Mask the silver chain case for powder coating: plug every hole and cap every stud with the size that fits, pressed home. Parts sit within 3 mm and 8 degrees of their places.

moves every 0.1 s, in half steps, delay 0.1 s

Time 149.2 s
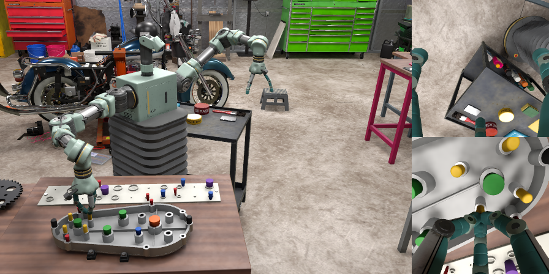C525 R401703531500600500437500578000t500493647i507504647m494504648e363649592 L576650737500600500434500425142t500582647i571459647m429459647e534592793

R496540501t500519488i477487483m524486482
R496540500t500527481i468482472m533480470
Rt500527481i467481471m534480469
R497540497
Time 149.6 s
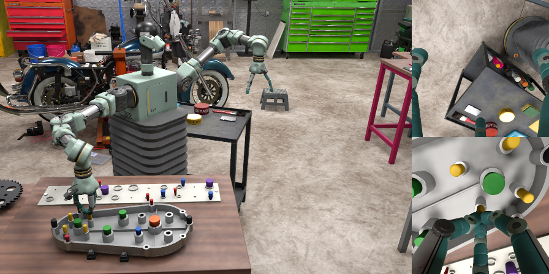C525 R401704532501600498437502578000t500494647i507504647m494504647e363649592 L577650738500600500434500425142t500582647i571459647m429459647e534592793

hold
hold
R497510497i468482471m533480470
R496484501t500516488i477487481m523486480
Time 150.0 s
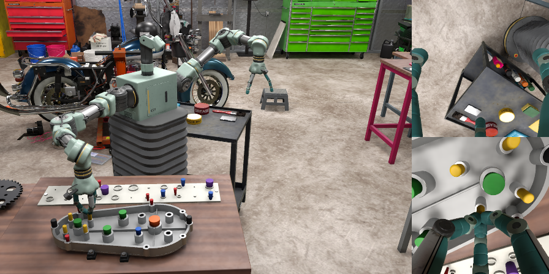C525 R401704532501600498437502578000t500494647i507504647m494504647e364649591 L577650738500600500434500425142t500582647i571459647m429459647e534592792

R493470522t500497496i497499494m502498494
R489462551t500483500i513507499m486507499
R483468592t500484501i516509501m483509501
R479480621t500485502
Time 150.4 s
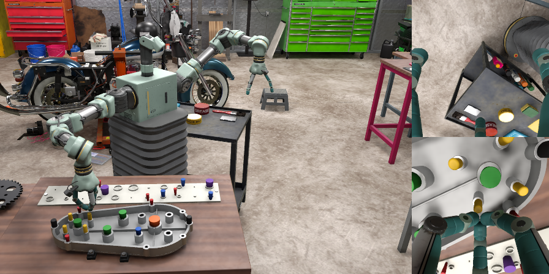C525 R400701535500600500437500578010t500485645i511506644m489506645e360648593 L577650735500600501434500425142t500582647i571459647m429459647e534592793

R478490636
R480496635
R482500630
R483502628
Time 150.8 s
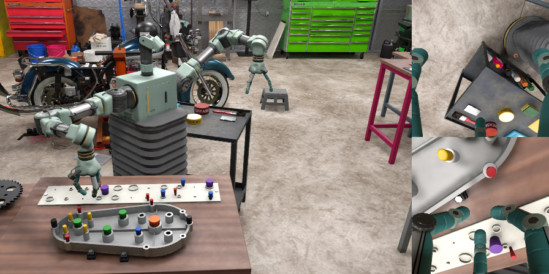C525 R396699558500600499437501578034t500475646i522512646m478512647e344647602 L576649737500600500434500425142t500582647i571459647m429459647e533592794

R481502628e438498553
R481504633e441504554
R479510634
R480518631
